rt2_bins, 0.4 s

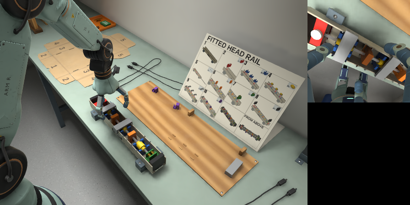R 399 91 92, -1 -3 -100, -23 -97 3, 99, tips 0 -58 147, 50 29 147, -50 29 146. Base. Camera -44 -484 752, 57 46 -67, 61 -79 -2

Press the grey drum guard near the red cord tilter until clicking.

0 125 113 117 120 131 126 77 128 128 128 128 128 128 128 128 128 128 128 128
